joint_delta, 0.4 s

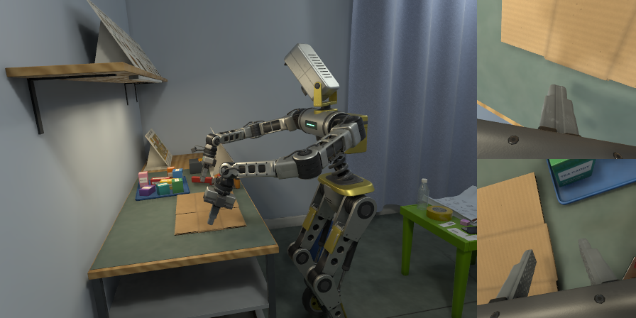R joints 69 49 -72 80 69 -69 34, 584 -299 82, 36 6 -93, -5 -99 -9, 56. L joints 74 33 -84 74 62 -65 -48, 613 186 55, 41 -3 -91, -91 6 -41, 0. Torso joints 405. Base. Camera 733 1296 556, -21 -95 -23, -97 23 -6

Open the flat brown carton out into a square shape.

R439517528523543604461500 B500500500
